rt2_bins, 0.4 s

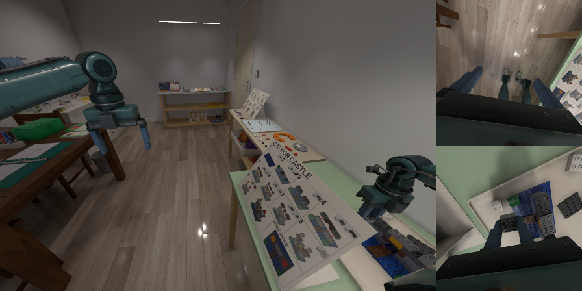R 321 -562 119, 0 0 -100, -20 -98 0, 30. L 533 184 345, 0 0 -100, 0 -100 0, 110. Base. Camera 118 -17 569, 85 -16 -51, -19 -98 0

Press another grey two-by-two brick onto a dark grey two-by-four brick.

0 126 71 125 126 128 152 255 128 128 128 128 128 128 0 128 128 128
